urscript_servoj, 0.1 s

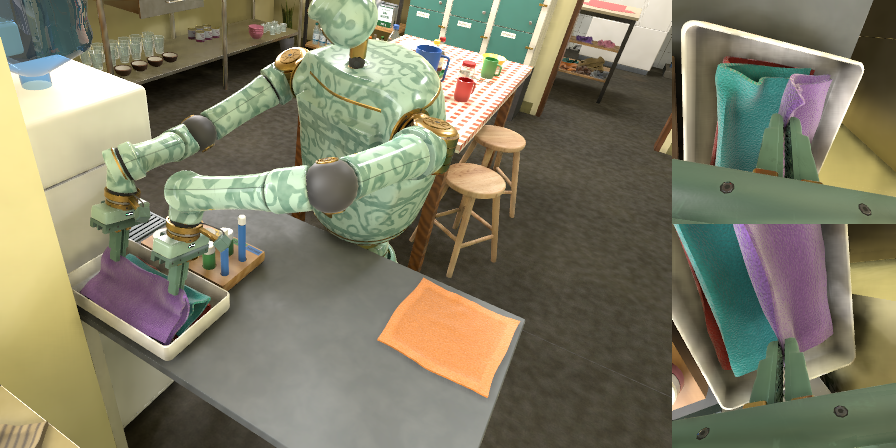R joints 75 8 -49 62 78 -110 -37, 671 -85 91, 24 9 -97, 91 33 26, 4. L joints 109 13 -113 79 -119 81 -25, 613 79 92, 24 9 -97, 90 34 26, 4. Torso joints 230. Base. Camera 887 810 816, -56 -59 -58, -77 63 11
servoj([1.3065, 0.1359, -0.8516, 1.0876, 1.3653, -1.9241, -0.6426]) # right
rq_move(245) # right
servoj([1.8999, 0.2310, -1.9784, 1.3709, -2.0735, 1.4208, -0.4279]) # left
rq_move(245) # left
set_torso([0.230])
set_base([0.000, 0.000, 0.0000])

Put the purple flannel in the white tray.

servoj([1.2745, 0.1562, -0.8577, 1.1258, 1.4014, -1.9735, -0.6044]) # right
rq_move(255) # right
servoj([1.8725, 0.2334, -1.9740, 1.3911, -2.0602, 1.4187, -0.4140]) # left
rq_move(255) # left
set_base([0.000, 0.000, -0.0002])
